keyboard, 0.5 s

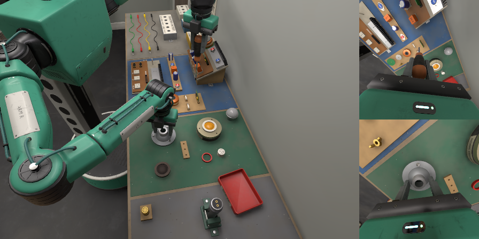R -63 657 460, 0 100 -1, 98 0 -21, 52. L 72 422 677, 0 100 1, 84 0 -54, 29. Base. Camera 1497, 0 78 62, 100 0 0

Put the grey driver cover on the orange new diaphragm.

R> x40 L> x29
